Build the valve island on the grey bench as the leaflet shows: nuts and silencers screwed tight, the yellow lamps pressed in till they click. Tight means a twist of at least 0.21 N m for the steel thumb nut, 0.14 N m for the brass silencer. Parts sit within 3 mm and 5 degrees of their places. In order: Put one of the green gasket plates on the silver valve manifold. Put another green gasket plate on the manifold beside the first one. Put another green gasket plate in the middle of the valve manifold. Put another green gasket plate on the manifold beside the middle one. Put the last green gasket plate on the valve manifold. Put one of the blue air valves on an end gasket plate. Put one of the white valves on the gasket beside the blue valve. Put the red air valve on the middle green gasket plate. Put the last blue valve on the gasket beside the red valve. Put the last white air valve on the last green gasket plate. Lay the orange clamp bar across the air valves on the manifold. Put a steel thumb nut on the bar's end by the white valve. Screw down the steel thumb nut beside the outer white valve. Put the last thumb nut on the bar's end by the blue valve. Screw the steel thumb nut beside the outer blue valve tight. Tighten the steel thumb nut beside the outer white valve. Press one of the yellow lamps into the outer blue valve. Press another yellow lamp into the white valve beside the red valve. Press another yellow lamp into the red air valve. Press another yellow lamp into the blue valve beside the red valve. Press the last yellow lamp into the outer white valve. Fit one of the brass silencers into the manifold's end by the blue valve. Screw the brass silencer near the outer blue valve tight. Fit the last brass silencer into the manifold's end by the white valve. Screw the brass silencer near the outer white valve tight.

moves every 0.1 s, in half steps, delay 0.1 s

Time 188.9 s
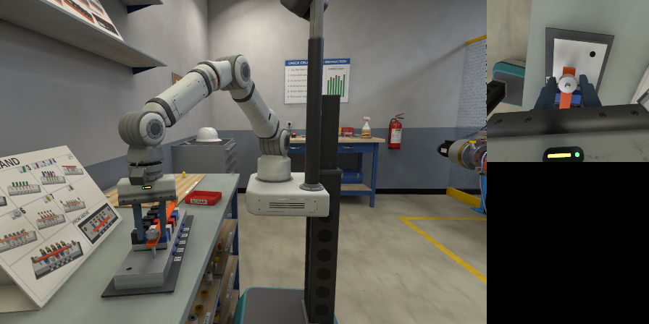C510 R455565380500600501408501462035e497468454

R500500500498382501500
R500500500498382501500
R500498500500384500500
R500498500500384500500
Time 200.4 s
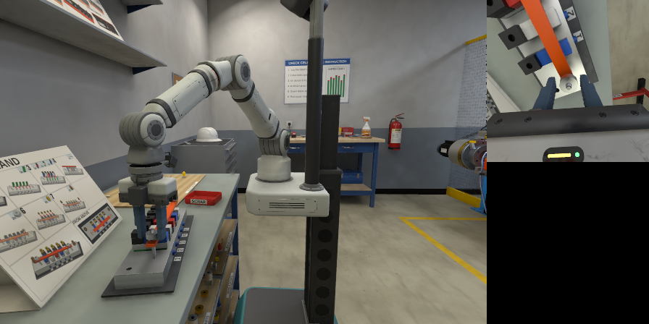C510 R455565380500600501597501477035e497468454

R502500499500426500500
R500498500500394500500
R501498502500384500500
R501500502500382500500
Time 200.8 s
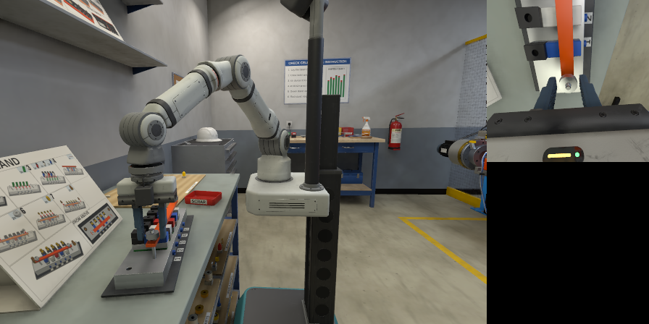C510 R455565380500600501597500523035e497468454

R500500500500382500500
R500500500502382499500
R500500500502382499500
R500500500500382500500
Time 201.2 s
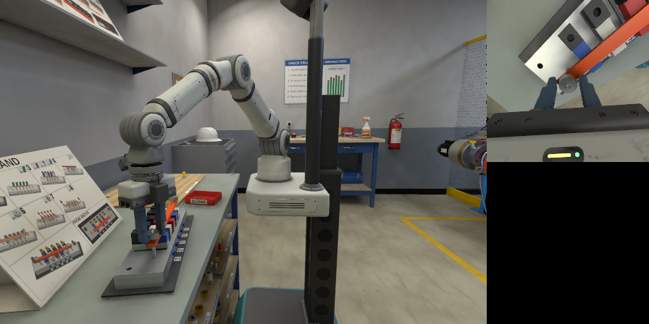C510 R455565380500600501544499590035e497468454

R500498500500382500500
R500498500500382500500
R500500500500382500500
R500500500500382500500
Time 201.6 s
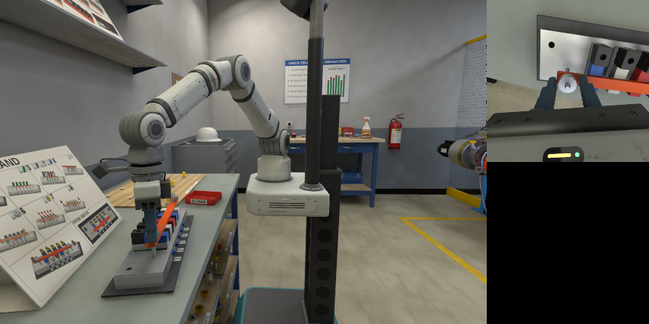C510 R455565380500600501459499591035e497468454

R500500500500382500500
R500500500500382500500
R500500500500384500500
R500500500500384500500
